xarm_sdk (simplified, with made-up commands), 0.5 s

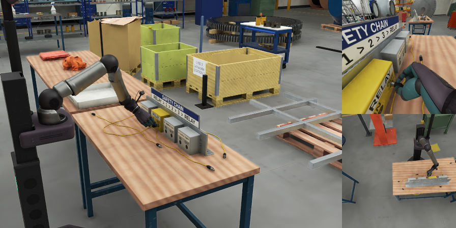R 663 96 49, 63 0 -78, 1 -100 0, 0, tips 11 38 123, 16 59 125, 7 45 63, -10 43 55, -22 42 50. Base. Camera -187 -1751 915, 43 83 -37, 89 -46 0
arm.set_servo_cartesian([662.8, 96.3, 49.3, 179.7, -39.1, 0.9])
arm.set_gripper_position(0)
arm.move_thumb(11.5, 37.8, 122.8)
arm.move_index(15.6, 59.4, 125.3)
arm.move_middle(6.8, 44.7, 62.8)
arm.move_ring(-9.8, 43.0, 55.5)
arm.move_little(-21.9, 41.8, 50.5)
base.move(0.0, 0.0, 0.0)

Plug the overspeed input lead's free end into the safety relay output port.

arm.set_servo_cartesian([660.9, 94.6, 48.5, 180.0, -39.4, 1.2])
arm.move_thumb(14.6, 50.4, 118.3)
arm.move_index(17.8, 44.1, 120.1)
arm.move_middle(6.8, 45.7, 61.8)
arm.move_ring(-9.9, 43.2, 55.1)
arm.move_little(-21.4, 41.7, 50.7)
base.move(0.2, 0.0, 0.0)
